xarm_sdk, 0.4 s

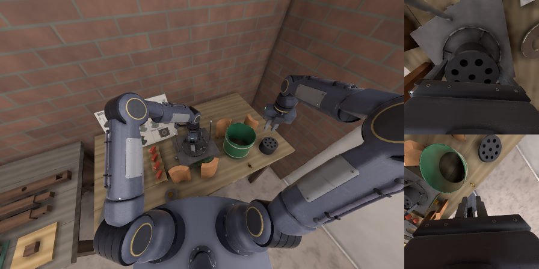R 426 -346 1103, -1 0 -100, -39 -92 0, 19. L 514 13 901, 0 0 -100, 99 -15 0, 110. Base. Camera 45 -5 1593, 60 -4 -80, -6 -100 0
right.set_servo_cartesian([425.8, -345.5, 1102.9, 179.8, 0.5, -22.8])
right.set_gripper_position(149)
left.set_servo_cartesian([514.5, 13.2, 901.2, 179.9, 0.1, 81.6])
left.set_gripper_position(850)
base.move(0.0, 0.0, 0.0)

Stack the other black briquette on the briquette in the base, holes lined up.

right.set_servo_cartesian([429.8, -353.5, 1091.7, 180.0, 0.1, -22.8])
right.set_gripper_position(458)
left.set_servo_cartesian([514.3, 13.7, 914.3, 179.9, 0.2, 81.6])
